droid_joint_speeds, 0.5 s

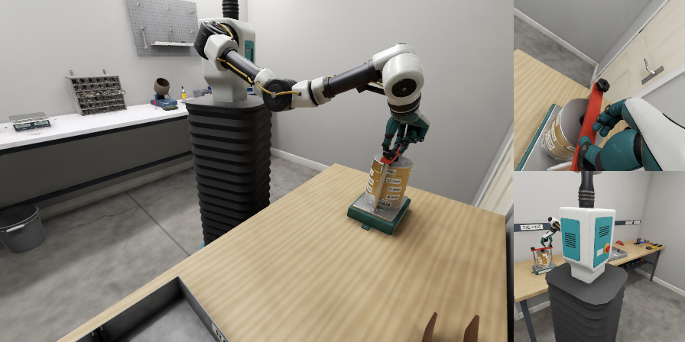R joints 57 12 57 41 -96 -57, 630 -241 249, 0 1 -100, 51 86 1, 18, tips 35 39 119, 24 72 125, 7 73 126, -10 40 65, -21 39 59. Torso joints 458. Base. Camera 516 -948 484, -36 82 -45, 92 40 0

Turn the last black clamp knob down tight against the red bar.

[-0.14, -0.11, 0.27, -0.06, -0.06, 0.15, 0.55, -0.042, -0.032, -0.002, 0.000, 0.000, 0.000, 0.000, 0.000, 0.000, 0.000, 0.000, 0.000, 0.000, 0.000, 0.000, 0.000, 0.002, -0.001, -0.001]
